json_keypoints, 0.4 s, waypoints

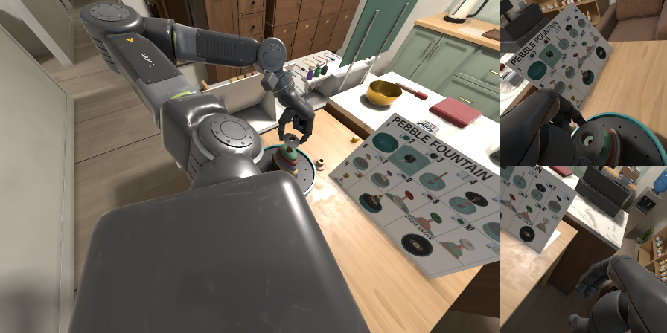R 348 -299 304, -4 13 -99, 94 33 0, 30, tips 15 24 124, 24 69 125, 6 70 125, -10 40 66, -22 40 60. L 222 368 236, -13 -23 -97, -88 48 1, 28, tips 15 -15 124, 14 -71 126, 6 -45 63, -11 -42 56, -22 -41 51. Base. Head 75 56. Camera 6 68 606, 15 53 -83, 96 -26 0
{"right": {"points": [353.2, -315.5, 422.4, 324.3, -307.8, 303.5, 371.7, -291.0, 303.7], "thumb": [15.1, 24.1, 124.2], "index": [23.7, 69.2, 125.3], "middle": [6.2, 69.5, 125.4], "ring": [-9.8, 40.4, 65.7], "little": [-21.6, 39.6, 59.5]}, "left": {"points": [237.3, 394.9, 351.9, 200.9, 379.2, 236.2, 242.8, 356.4, 235.9], "thumb": [14.7, -15.0, 124.4], "index": [14.2, -70.6, 125.6], "middle": [6.4, -44.8, 62.8], "ring": [-10.5, -42.4, 56.1], "little": [-21.8, -41.5, 51.0]}, "base": [0.0, 0.0, 0.000], "head": [1.305, 0.983]}

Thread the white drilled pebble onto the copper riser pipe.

{"right": {"points": [353.9, -315.1, 422.4, 324.8, -307.4, 303.5, 372.2, -290.7, 303.7], "thumb": [15.0, 23.5, 123.9], "index": [23.7, 68.9, 125.3], "ring": [-9.8, 40.4, 65.5], "little": [-21.6, 39.7, 59.3]}, "left": {"points": [240.3, 394.9, 323.1, 209.6, 375.8, 207.5, 238.4, 360.2, 207.0], "thumb": [16.7, -37.4, 120.4], "index": [17.5, -48.5, 119.3], "middle": [6.4, -44.6, 63.4], "ring": [-10.6, -42.3, 55.8], "little": [-21.1, -40.7, 51.7]}, "base": [-0.2, -0.1, 0.000]}
